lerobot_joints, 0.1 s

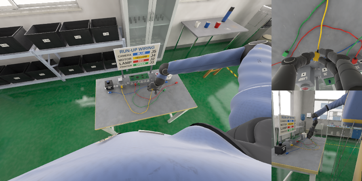R joints 79 48 -114 121 -57 -39 78, 624 -233 83, 31 1 -95, 21 97 8, 11, tips 0 -18 177, 15 15 178, -15 16 178. Torso joints 882. Camera 126 -13 883, 53 -4 -85, -9 -100 0
{"j1.pos": 79.5, "j2.pos": 48.3, "j3.pos": -113.8, "j4.pos": 121.3, "j5.pos": -57.0, "j6.pos": -38.8, "j7.pos": 78.2, "grip.pos": 7, "thumb_x.pos": 0.0, "thumb_y.pos": -17.8, "thumb_z.pos": 176.6, "index_x.pos": 15.2, "index_y.pos": 14.7, "index_z.pos": 178.1, "middle_x.pos": -15.2, "middle_y.pos": 16.2, "middle_z.pos": 177.9, "t1.pos": 882.2}

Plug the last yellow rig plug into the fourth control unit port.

{"j1.pos": 80.9, "j2.pos": 43.8, "j3.pos": -112.0, "j4.pos": 115.6, "j5.pos": -59.6, "j6.pos": -26.3, "j7.pos": 68.3, "grip.pos": 0, "thumb_x.pos": 0.0, "thumb_y.pos": -11.0, "thumb_z.pos": 174.4, "index_x.pos": 15.2, "index_y.pos": 8.7, "index_z.pos": 176.1, "middle_x.pos": -15.2, "middle_y.pos": 11.3, "middle_z.pos": 176.0, "t1.pos": 882.1}
